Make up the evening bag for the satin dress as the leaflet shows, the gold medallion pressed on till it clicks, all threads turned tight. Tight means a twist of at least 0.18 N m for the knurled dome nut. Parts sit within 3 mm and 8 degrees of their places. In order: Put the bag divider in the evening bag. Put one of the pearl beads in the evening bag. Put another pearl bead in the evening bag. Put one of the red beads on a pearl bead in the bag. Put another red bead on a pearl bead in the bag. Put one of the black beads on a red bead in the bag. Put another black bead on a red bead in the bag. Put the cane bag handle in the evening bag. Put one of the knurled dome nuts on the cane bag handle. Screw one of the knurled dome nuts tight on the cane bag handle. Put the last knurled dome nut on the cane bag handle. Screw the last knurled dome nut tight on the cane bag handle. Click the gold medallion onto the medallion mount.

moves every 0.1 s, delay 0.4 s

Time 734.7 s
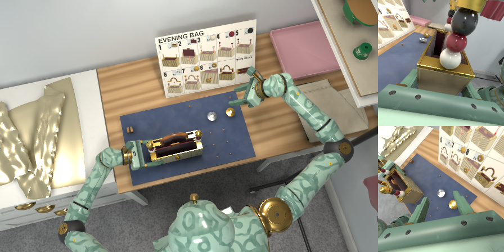C572 R548799377432573511531514594060e629764313 L475827330592533522523500403080e400802250

R500537498506488504500
R501526498504492503500
R500513498
hold
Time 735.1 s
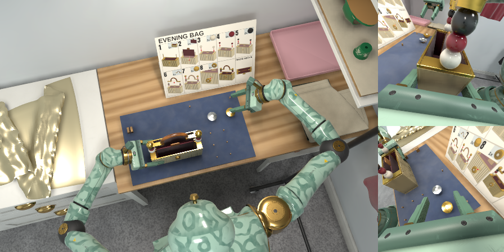C572 R548816377425566502509507599060e627768315 L475827330592533522523500403080e400802250

hold
hold
hold
hold
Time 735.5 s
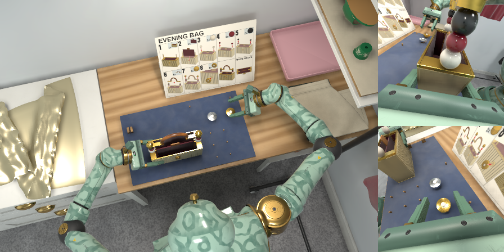C572 R548828377422563497496501600060e624773317 L475827330592533522523500403080e400802250

hold
R501506500500499500496
R502513500501499500500
R502518499
R501519498
R501515499
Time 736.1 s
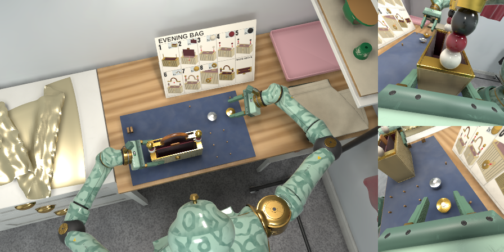C572 R548828377422563497496500600060e624773317 L475827330592533522523500403080e400802250

R501511500
hold
R500502499
hold
